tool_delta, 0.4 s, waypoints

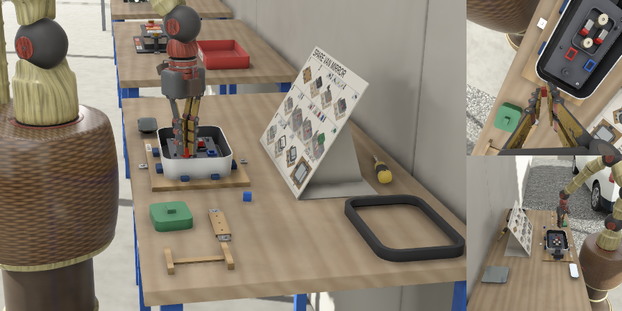R -109 555 1640, 0 100 -1, 75 1 66, 11. Base. Camera 658, 0 33 94, 100 -1 0

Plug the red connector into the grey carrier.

R571562492500501555489
